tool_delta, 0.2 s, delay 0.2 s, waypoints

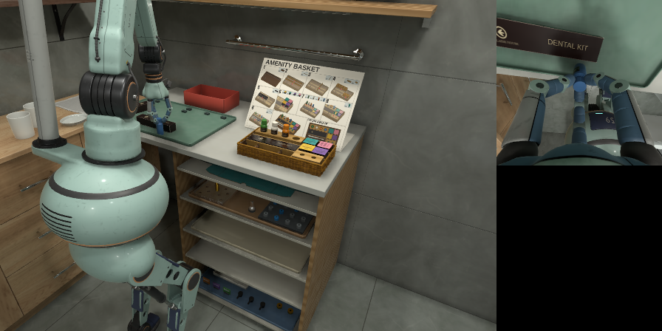R -337 490 1209, 0 100 0, 64 0 -77, 16, tips 0 -16 147, 15 9 146, -13 7 147. Base. Camera 1390, 1 50 87, 100 -2 0

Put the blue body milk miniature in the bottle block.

R512516476500500500486t500505498i493496497m507495496
